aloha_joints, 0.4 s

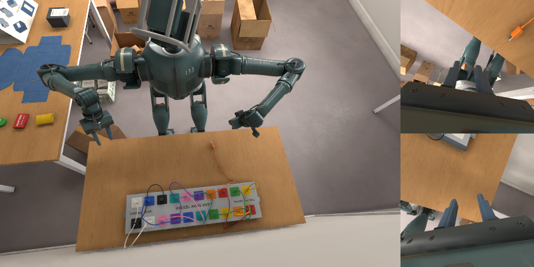R joints 97 89 -73 138 -91 91 13, 352 -329 242, 41 -2 -91, 52 -81 25, 42. L joints 122 73 -123 125 -59 94 71, 267 277 161, -43 -15 -89, 38 -93 -3, 32. Torso joints 308. Base. Camera 711 19 1045, -40 8 -91, 10 99 4
[2.126, 1.274, -2.145, 2.182, -1.028, 1.633, 1.235, 0.29, 1.696, 1.552, -1.266, 2.407, -1.582, 1.592, 0.233, 0.38, 0.308, 0.000, 0.000, 0.000]

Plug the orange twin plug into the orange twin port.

[2.126, 1.274, -2.145, 2.182, -1.028, 1.633, 1.235, 0.29, 1.713, 1.707, -1.198, 2.363, -1.542, 1.720, 0.034, 0.38, 0.308, 0.000, 0.000, 0.000]
